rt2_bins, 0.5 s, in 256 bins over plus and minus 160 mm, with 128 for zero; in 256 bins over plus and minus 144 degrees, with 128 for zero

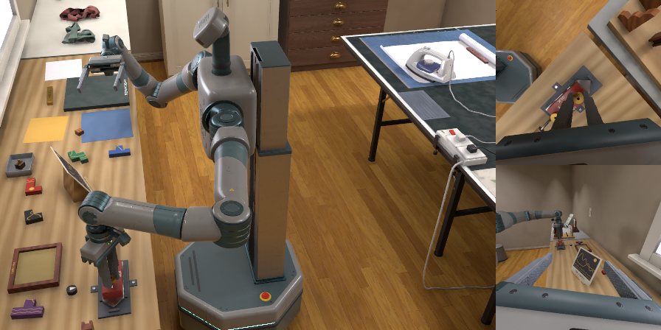R 490 -197 1082, 23 95 -23, 96 -26 -11, 128. L 456 581 883, -1 0 -100, 56 83 -1, 24. Base. Camera 281 1664 2016, -15 -80 -58, -98 18 1

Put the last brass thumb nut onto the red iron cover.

0 128 128 128 128 128 128 0 130 127 121 128 128 128 226 128 128 128
